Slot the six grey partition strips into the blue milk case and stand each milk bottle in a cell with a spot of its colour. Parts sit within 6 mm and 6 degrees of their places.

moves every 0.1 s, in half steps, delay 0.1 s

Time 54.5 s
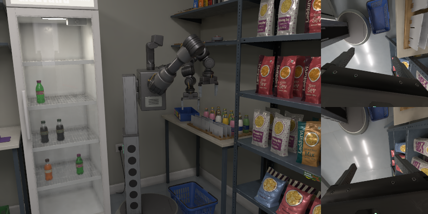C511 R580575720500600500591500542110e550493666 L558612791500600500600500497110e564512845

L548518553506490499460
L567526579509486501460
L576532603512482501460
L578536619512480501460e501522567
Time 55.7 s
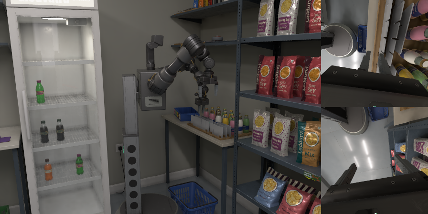C511 R580575720500600500591500542110e550493666 L587635855493598520595500532024e563532882

L496532588509488501500
L497520557504492501500
L497510525503496500500
hold
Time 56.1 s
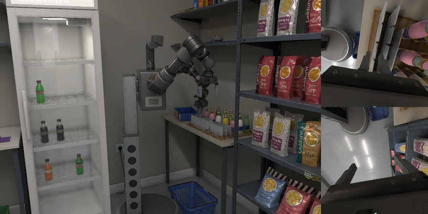C511 R580575720500600500591500542110e550493666 L586641871490597523592500539024e561536889

L500498500
hold
hold
hold
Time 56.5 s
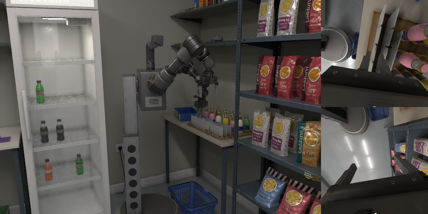C511 R580575720500600500591500542110e550493666 L586641871490597524592500540024e561535888

L501512498
L504526498e505530503
L504548498e509550501
L504562498e510558500
L501558498
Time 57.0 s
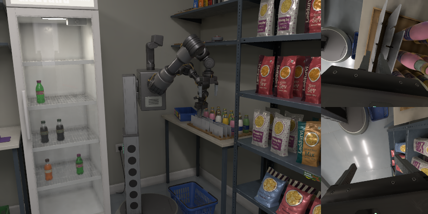C511 R580575720500600500591500542110e550493666 L587648871490597524592500540024e562543888

L501540498
L500520500
L500506500500498500500
hold
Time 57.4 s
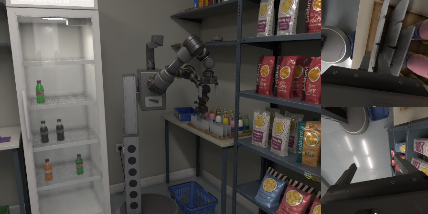C511 R580575720500600500591500542110e550493666 L587655871490597524592500540024e563548888

hold
hold
L500500500500500500476
hold
hold
